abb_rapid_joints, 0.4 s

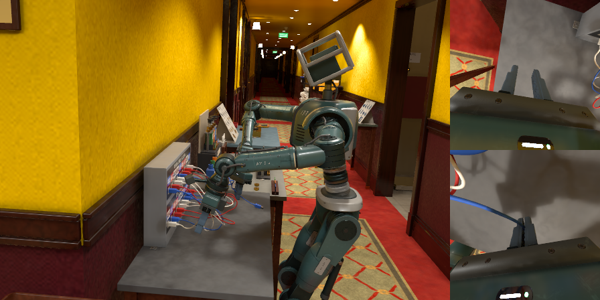R joints 93 27 -126 115 67 -52 58, 381 -83 53, 14 11 -98, 62 -79 0, 3. L joints 65 86 -75 87 89 -61 1, 455 556 159, 34 0 -94, 1 -100 0, 29. Torso joints 442. Base. Camera 283 1740 645, 9 -98 -20, -99 -10 4
T_ROB_R: MoveAbsJ [93.2,27.5,-125.9,114.7,66.8,-51.9,57.9], vmax, fine, tool0;
T_ROB_R: g_MoveTo 2.5;
T_ROB_L: MoveAbsJ [65.3,86.2,-74.9,86.5,89.0,-60.6,0.5], vmax, fine, tool0;
T_ROB_L: g_MoveTo 28.8;
Set_torso [442.3];
Set_base [0.0,0.0,0.0];

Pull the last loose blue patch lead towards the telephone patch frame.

T_ROB_R: MoveAbsJ [88.6,37.5,-124.6,108.7,68.8,-43.5,24.2], vmax, fine, tool0;
T_ROB_R: g_MoveTo 0.0;
Set_base [0.1,0.0,0.0];
